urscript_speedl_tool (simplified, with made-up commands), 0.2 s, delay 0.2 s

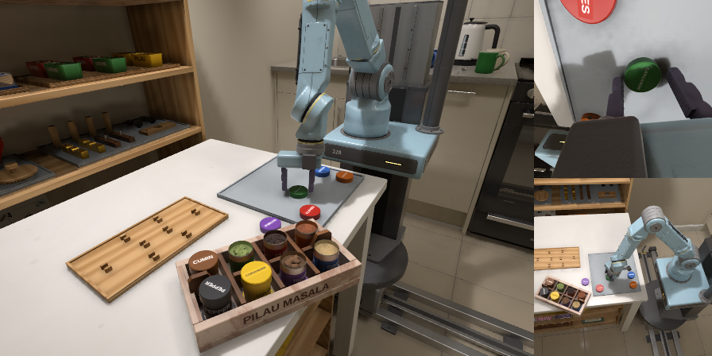R 91 368 659, -2 99 -12, -98 0 17, 54. Base. Camera 400, -2 46 89, 100 3 0

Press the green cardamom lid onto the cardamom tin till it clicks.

speedl(in_tool([0.000, 0.002, 0.007, 0.00, -0.01, 0.00]), a=5)
rq_move(204)
set_base([0.000, 0.000, 0.00])
